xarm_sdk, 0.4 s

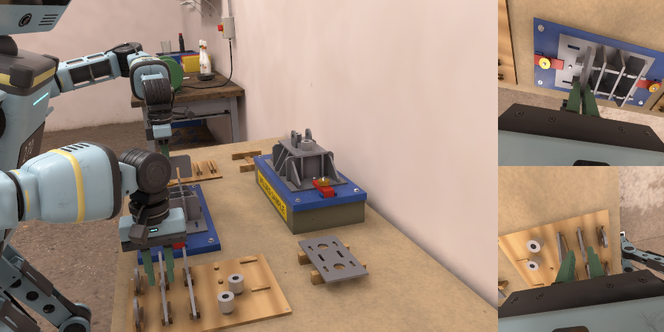R 383 -432 94, 0 0 -100, -100 1 0, 23. L 429 67 146, -1 0 -100, -1 -100 0, 6. Base. Camera 411 -1134 536, 20 92 -33, 97 -24 -7
right.set_servo_cartesian([382.5, -431.5, 93.6, -180.0, -0.2, -90.6])
right.set_gripper_position(181)
left.set_servo_cartesian([428.6, 66.7, 146.2, -179.8, 0.3, -0.5])
left.set_gripper_position(45)
base.move(0.0, 0.0, 0.0)

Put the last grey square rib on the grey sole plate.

right.set_servo_cartesian([382.3, -431.7, 93.5, -180.0, -0.2, -90.6])
left.set_servo_cartesian([428.6, 67.0, 140.0, -179.8, 0.3, -0.5])
left.set_gripper_position(0)
base.move(0.0, 0.1, 0.0)
